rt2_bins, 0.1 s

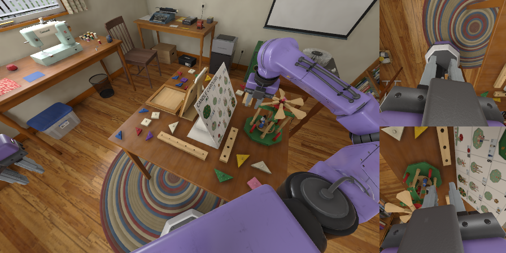R 393 -421 1051, 12 -14 -98, 75 66 0, 26. L 400 330 1051, 0 0 -100, 50 -87 0, 27. Base. Camera 108 -29 1428, 57 -24 -79, -39 -92 0

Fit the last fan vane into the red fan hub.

0 128 128 128 128 128 128 184 128 128 128 128 128 128 182 128 128 128
